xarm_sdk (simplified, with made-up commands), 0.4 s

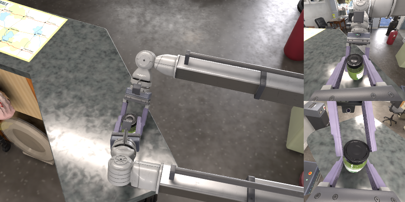R 884 94 1111, -4 71 -70, 100 7 0, 58. L 882 98 1177, 29 -86 -43, -95 -32 0, 49. Camera 637 576 2016, 20 -55 -81, -93 -36 2
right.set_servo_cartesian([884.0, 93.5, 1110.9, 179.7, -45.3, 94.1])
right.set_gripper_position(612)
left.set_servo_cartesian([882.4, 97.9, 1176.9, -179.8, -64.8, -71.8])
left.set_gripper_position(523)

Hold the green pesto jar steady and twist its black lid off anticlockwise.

right.set_servo_cartesian([885.5, 93.5, 1111.1, 180.1, -45.4, 93.6])
right.set_gripper_position(524)
left.set_servo_cartesian([881.3, 97.2, 1176.0, -179.9, -64.8, -67.3])
left.set_gripper_position(422)
